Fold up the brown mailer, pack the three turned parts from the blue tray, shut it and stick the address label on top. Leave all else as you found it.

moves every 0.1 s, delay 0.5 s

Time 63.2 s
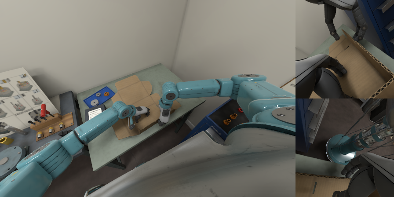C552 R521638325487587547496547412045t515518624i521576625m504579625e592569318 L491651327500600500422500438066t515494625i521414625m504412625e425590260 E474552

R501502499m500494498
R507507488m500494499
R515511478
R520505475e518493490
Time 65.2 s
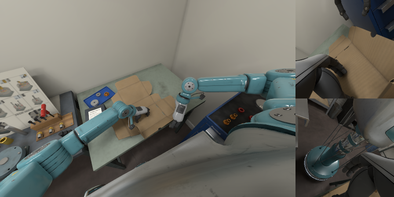C552 R540633315495599512458508410064t515508624i521586625m504586625e609557308 L491652327500600500422500438066t515494625i521414625m504411625e425590260 E474552

hold
R500500501500500500500
hold
Rt500502500i500499500m500499500
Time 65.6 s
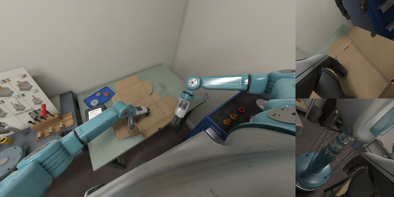C552 R543633316492599493441490420074t515502624i521592625m504591625e611557307 L491652327500600500422500438066t515494625i521414625m504411625e425590260 E474552

R498500500505495500500t500504500i500498500
R496500500513488499500t500509501i500495501m500498500
R494500501518482498500t500503500i500496500m500495500
R494499501520480497500t500509500i500495500m500497500
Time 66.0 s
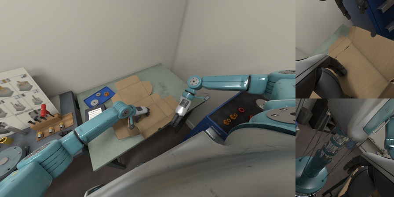C552 R544633316492599489438486423080t515500624i521594625m504594625e611557307 L491652327500600500422500438066t515494625i521414625m504411625e425590260 E474552

R494499501520481497500t500501500i500500499m500498500
R495500501519481498500t500502500i500499500m500499500
R495502501518481498500t500508500i500494500m500495500
R495503500518482498500t500502500i500496500m500497500
